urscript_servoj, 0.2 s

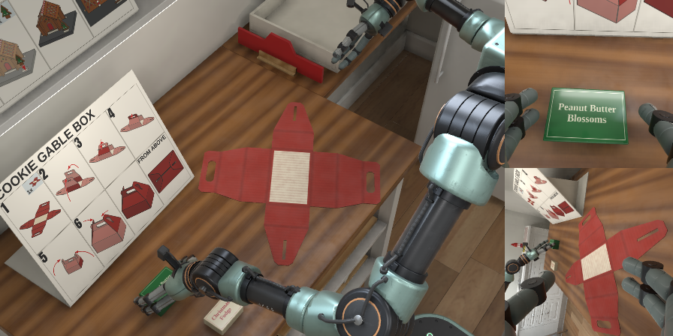R joints 23 11 74 70 -88 79, 570 -123 1066, 14 85 -50, 27 -52 -81, 69, tips 0 -44 146, 12 42 146, -12 42 146. L joints -11 44 81 46 -32 89, 496 530 926, 64 6 -77, 10 -100 0, 104, tips 0 61 146, 12 -60 146, -12 -60 146. Torso joints 906. Base. Camera -205 1026 2280, 44 -48 -76, -74 -67 0
servoj([0.3970, 0.1990, 1.2865, 1.2194, -1.5400, 1.3702]) # right
rq_move(115) # right
set_thumb([0.000, -0.044, 0.146]) # right
set_index([0.012, 0.042, 0.146]) # right
set_middle([-0.012, 0.042, 0.146]) # right
servoj([-0.1955, 0.7631, 1.4143, 0.8085, -0.5644, 1.5466]) # left
rq_move(44) # left
set_thumb([0.000, 0.061, 0.146]) # left
set_index([0.012, -0.060, 0.146]) # left
set_middle([-0.012, -0.060, 0.146]) # left
set_torso([0.906])
set_base([0.000, 0.000, 0.0000])

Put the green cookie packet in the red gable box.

servoj([0.3961, 0.1989, 1.2879, 1.2194, -1.5402, 1.3707]) # right
rq_move(114) # right
set_index([0.012, 0.043, 0.146]) # right
set_middle([-0.012, 0.043, 0.146]) # right
servoj([-0.1711, 0.7220, 1.3534, 0.8223, -0.5401, 1.4775]) # left
rq_move(48) # left
set_thumb([0.000, 0.060, 0.145]) # left
set_index([0.012, -0.058, 0.146]) # left
set_middle([-0.012, -0.058, 0.146]) # left
set_base([0.000, 0.000, 0.0001])
